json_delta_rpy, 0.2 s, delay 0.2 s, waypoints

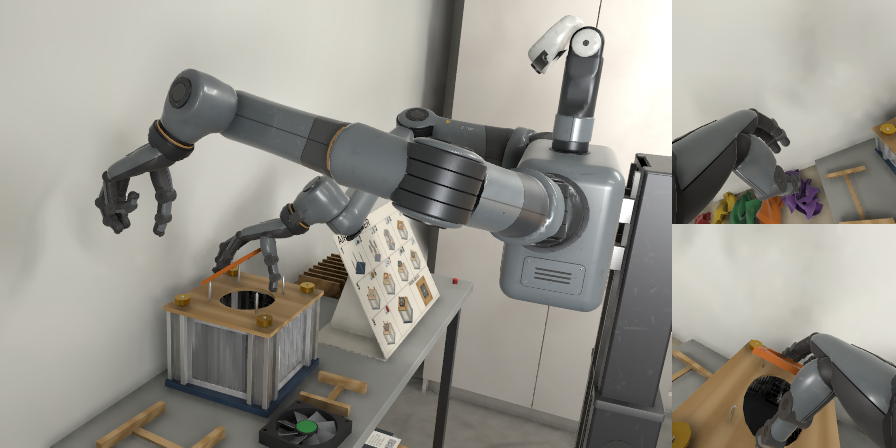R 606 140 225, 15 25 -96, 99 -5 14, 96, tips 17 -16 120, 29 105 124, 6 111 122, -18 112 118. L 639 420 402, 0 0 -100, -99 -13 0, 44, tips 17 -17 123, 26 -77 124, 6 -77 125, -13 -40 67. Base. Camera 61 1182 697, 32 -90 -29, -94 -35 6

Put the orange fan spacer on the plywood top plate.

{"right": {"position": {"x": 0.0, "y": 0.2, "z": -1.6}, "rotation": {"roll": -0.2, "pitch": 0.6, "yaw": -0.1}, "thumb": {"thumb_x": 0.2, "thumb_y": -0.3, "thumb_z": -0.1}, "index": {"index_x": 0.6, "index_y": 5.0, "index_z": -2.7}, "middle": {"middle_x": 0.0, "middle_y": 0.4, "middle_z": -0.3}, "ring": {"ring_x": 0.1, "ring_y": -2.7, "ring_z": 1.6}}, "left": {"position": {"x": 0.3, "y": 1.0, "z": -0.8}, "grip": 0.45, "thumb": {"thumb_x": 0.1, "thumb_y": -0.2, "thumb_z": 0.0}, "index": {"index_x": -0.5, "index_y": -0.1, "index_z": 0.0}, "middle": {"middle_x": 0.0, "middle_y": 0.5, "middle_z": -0.1}, "ring": {"ring_x": -0.2, "ring_y": -0.1, "ring_z": -0.5}}}
